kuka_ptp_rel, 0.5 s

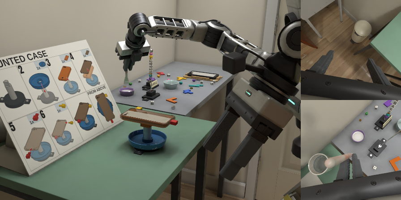R joints 122 52 -112 79 -108 98 -98, 530 -461 948, 20 -54 -82, -90 -43 7, 8. L joints 101 81 -55 123 -87 105 46, 370 351 1000, 53 5 -85, 9 -100 0, 82. Torso joints 224. Base. Camera 504 858 1265, -4 -95 -32, -100 4 2

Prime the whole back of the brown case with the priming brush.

R: PTP_REL {A1 1.40, A2 -3.83, A3 6.55, A4 11.84, A5 7.15, A6 1.40, A7 -1.64}
R: GRIP(0.0)
